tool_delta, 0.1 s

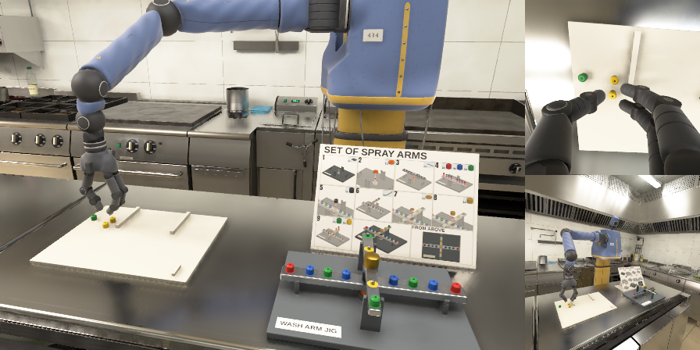R -480 489 1019, 0 100 0, 98 0 -21, 24, tips 0 -24 177, 15 22 178, -15 23 179. Base. Camera 565, 0 36 93, 100 0 0

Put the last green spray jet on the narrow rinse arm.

R517456506501500500501t500500500i500500500m500501500 B500500500
